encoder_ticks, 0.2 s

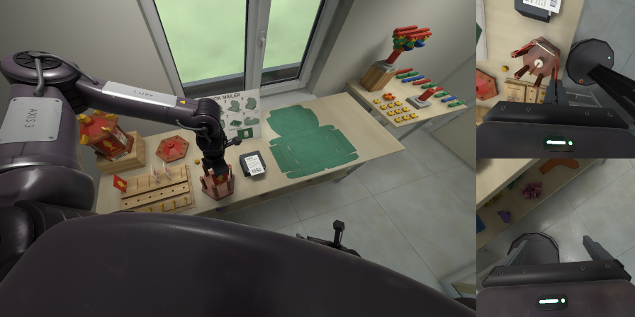R joints -60 5 10 132 -17 -51 17, 230 -260 139, 34 0 -94, 0 -100 0, 110. L joints 95 42 -114 119 -69 -6 -67, 377 151 260, 0 -1 -100, -79 -62 1, 2. Torso joints 837. Base. Camera 120 15 825, 51 11 -85, 22 -98 0
1369,2104,2161,3551,1850,1464,2243,110,3134,2523,747,3401,1258,1978,1290,2,837,0,0,2048

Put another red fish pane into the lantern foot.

1369,2104,2161,3551,1850,1464,2243,110,3131,2523,746,3400,1260,1976,1289,0,837,0,0,2048
